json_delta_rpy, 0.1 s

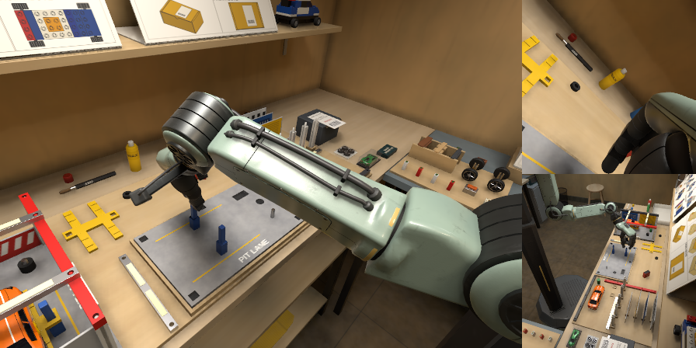R 424 -303 911, -18 -20 -96, 59 -81 6, 11, tips 19 35 149, 21 77 150, 8 52 87, -14 48 79. Base. Camera 326 148 1292, -6 -82 -57, -100 2 8

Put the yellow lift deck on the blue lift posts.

{"arm": {"position": {"x": -0.5, "y": -0.8, "z": 3.5}}}
